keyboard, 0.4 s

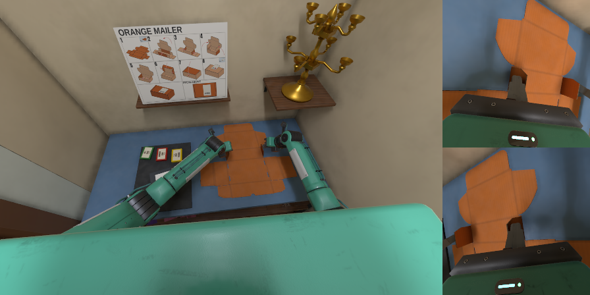R 251 780 539, -34 86 39, 94 33 11, 0. L 22 783 510, 25 86 44, 94 -33 10, 0. Base. Head -5 56. Camera 1703, 0 83 56, 100 0 0

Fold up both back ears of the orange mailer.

R> a30 f30 s3 l3 L> d31 f30 w3 j3
